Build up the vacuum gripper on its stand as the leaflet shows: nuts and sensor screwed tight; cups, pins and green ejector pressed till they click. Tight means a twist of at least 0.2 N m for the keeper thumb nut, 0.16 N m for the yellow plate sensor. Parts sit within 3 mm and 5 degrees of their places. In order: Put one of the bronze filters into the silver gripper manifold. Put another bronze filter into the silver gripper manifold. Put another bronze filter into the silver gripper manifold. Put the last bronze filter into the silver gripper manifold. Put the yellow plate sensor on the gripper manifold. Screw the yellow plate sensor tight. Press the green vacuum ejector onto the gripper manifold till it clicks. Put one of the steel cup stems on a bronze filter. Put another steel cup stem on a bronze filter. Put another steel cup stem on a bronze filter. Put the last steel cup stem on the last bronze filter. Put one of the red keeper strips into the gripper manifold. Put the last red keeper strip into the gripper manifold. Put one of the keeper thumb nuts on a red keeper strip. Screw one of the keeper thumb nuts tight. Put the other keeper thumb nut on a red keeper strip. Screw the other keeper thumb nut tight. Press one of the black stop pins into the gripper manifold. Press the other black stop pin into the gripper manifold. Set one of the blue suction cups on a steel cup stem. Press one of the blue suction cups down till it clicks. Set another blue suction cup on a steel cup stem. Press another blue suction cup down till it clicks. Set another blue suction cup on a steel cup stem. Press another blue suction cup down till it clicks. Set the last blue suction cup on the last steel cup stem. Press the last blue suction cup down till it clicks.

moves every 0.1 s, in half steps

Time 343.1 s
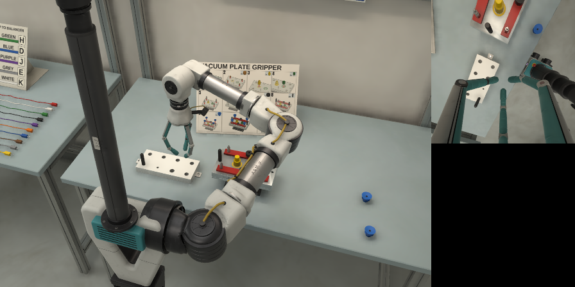C543 R463766521497600498461497408026t500481700i517510699m483510700e542712482

hold
hold
hold
R494498500
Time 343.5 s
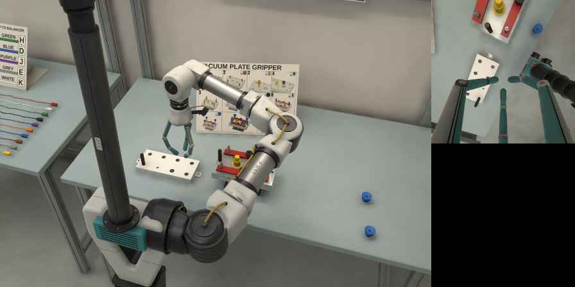C543 R462766521497600498461497408026t500481700i517510699m483510700e541712483

hold
hold
R476502511t500498500i501500500m498501500
R450508524
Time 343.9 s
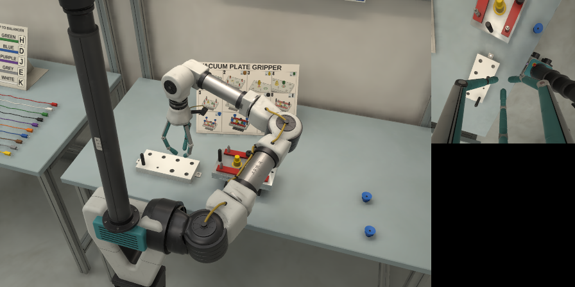C543 R461766522497600498461497408028t500480700i517510699m482511700e540712483

R418516541501498498500
R395522555501496498500
R380526563503494499500
R374530567503492499500
